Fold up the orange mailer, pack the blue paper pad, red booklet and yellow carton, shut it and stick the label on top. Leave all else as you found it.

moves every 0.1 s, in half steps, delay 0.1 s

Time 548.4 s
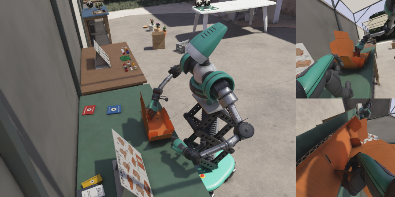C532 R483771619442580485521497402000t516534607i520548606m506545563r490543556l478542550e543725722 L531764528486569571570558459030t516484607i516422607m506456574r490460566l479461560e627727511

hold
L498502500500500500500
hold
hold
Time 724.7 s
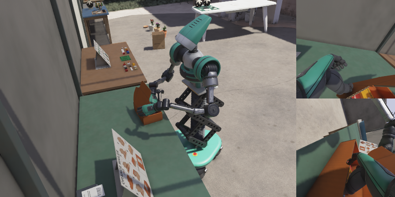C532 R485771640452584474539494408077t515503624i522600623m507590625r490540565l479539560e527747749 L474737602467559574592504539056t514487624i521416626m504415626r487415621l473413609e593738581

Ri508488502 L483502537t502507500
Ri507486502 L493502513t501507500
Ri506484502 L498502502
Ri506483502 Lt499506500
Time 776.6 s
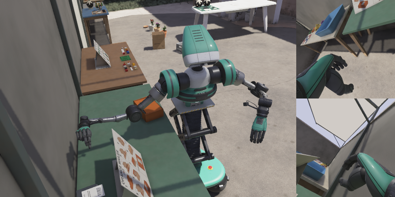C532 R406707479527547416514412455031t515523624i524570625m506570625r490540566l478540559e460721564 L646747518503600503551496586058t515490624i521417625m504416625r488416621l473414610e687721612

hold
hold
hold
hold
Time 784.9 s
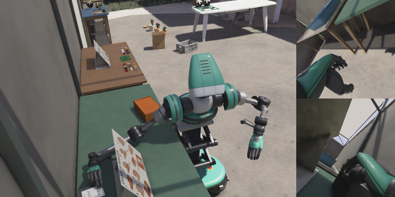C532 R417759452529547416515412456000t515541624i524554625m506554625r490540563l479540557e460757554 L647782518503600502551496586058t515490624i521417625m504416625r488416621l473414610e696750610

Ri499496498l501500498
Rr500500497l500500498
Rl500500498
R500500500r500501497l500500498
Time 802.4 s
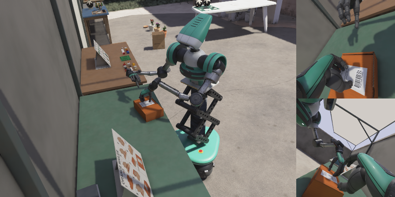C532 R462735698533559426525419447064t515508624i524586625m506587625r490541566l478539560e516741760 L479752656499600500590501456037t515479625i521427626m504427626r488428622l473426609e572730608

L537508517500544498500i500501500
L527516512500532498500
L514524505500516498500
L504528502
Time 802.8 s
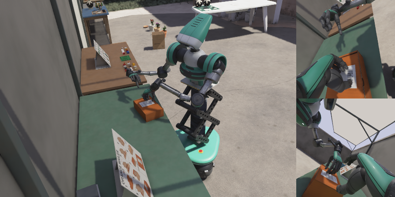C532 R462735698533559426525419447073t515503624i524591625m506590625r490541566l478539560e516741760 L486754659500600500574500433034t515477624i521429625m504429625r488428622l473426609e574730605

L500528500
L500522500500500500500
hold
R498502500
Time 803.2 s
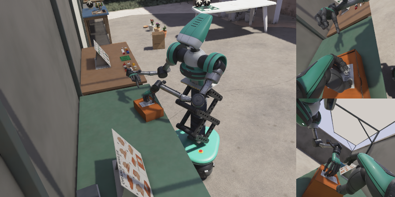C532 R462735698533559426525419447073t515503624i524591625m506590625r490541566l478539560e516741760 L486757659499600500574501432033t515478624i521429625m504429625r488428622l473426609e575731606

hold
Lm501500501
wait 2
Lm500499501
hold
R500498500 Li501499501
Lt500499501
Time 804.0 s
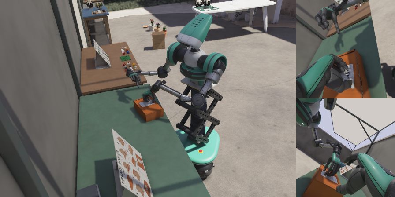C532 R462735698533559426525419447073t515503624i524591625m506590625r490541566l478539560e516741760 L486757659499600500574501432033t515478624i521430625m504430625r488428622l473426609e575731606

Li501498501
Lm500498501
Lt500499500m500498501
L502516500i500497500m500497501r500499500
L502496500t500506500i500491500m500491501r500494500l500494500
L502472498t500514500i500484500m500484501r500488500l500489500
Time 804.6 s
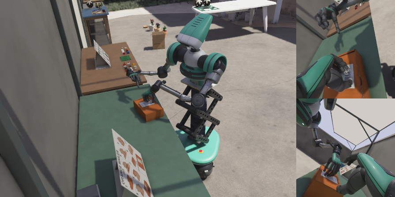C532 R462735698533559426525419447073t515503624i524591625m506590625r490541566l478539560e516741760 L486757659499600500574501432033t515477625i521429626m504429625r488428622l473426609e575731606

L507452481t500519499i500481499m500478499r500486500l500487500
L515448463t500519499i500484499m500483499r500483500l501487498
L529466434t500516499i500487499m500487499r500484500l500489497
L538486411i500492500r500488500l500490496e549492448
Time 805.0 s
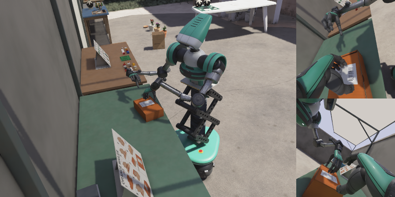C532 R462735698533559426525419447073t515503624i524591625m506590625r490541566l478539560e516741760 L488749655500600500574500432071t515495624i521409625m504408625r488413622l473412609e576728603

L543496399l499493497
L543496397
L543496399
L543496401
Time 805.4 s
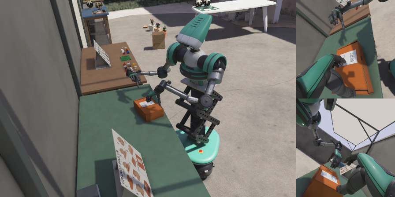C532 R462735698533559426525419447073t515503624i524591625m506590625r490541566l478539560e516742760 L496747635500600500574500433088t515505624i521401625m504402625r488401622l472402605e588727592

L543496401
L539496405
L526498436
hold
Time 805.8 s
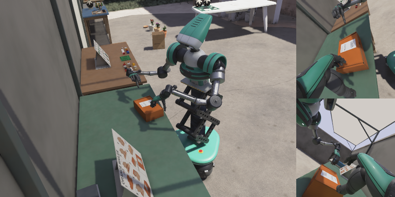C532 R462735698533559426525419447073t515503624i524591625m506590625r490541566l478539560e516742760 L505746613500600500574500432089t515505624i521401625m504402625r488401622l472401605e600725585

R500500502
hold
hold
hold
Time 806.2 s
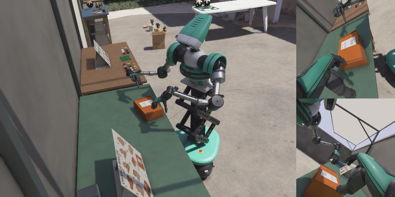C532 R462735698533559426525419447073t515503624i524591625m506590625r490541566l478539560e516742760 L506746610500600500574500432089t515505624i521401625m504402625r488401622l472401605e601724584

hold
hold
L500498500
hold
hold
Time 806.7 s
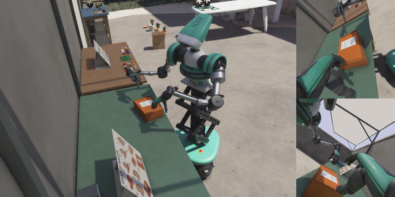C532 R462735698533559426525419447073t515503624i524591625m506590625r490541566l478539560e516742760 L506746610500600500574500432089t515505624i521401625m504402625r488401622l472401605e601724584

hold
hold
hold
hold
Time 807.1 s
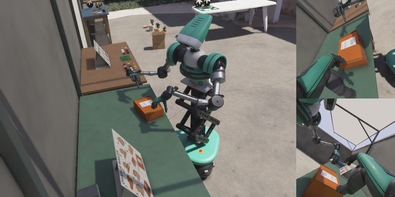C532 R462735698533559426525419447073t515503624i524591625m506590625r490541566l478539560e516742760 L506746610500600500574500432089t515505624i521401625m504402625r488401622l472401605e601724584

hold
hold
hold
hold
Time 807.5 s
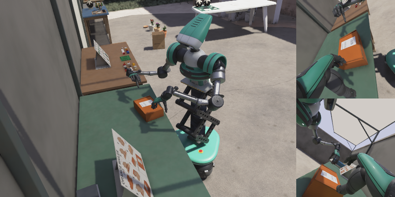C532 R462735698533559426525419447073t515503624i524591625m506590625r490541566l478539560e516742760 L506746610500600500574500432089t515505624i521401625m504402625r488401622l472401605e601724584

done
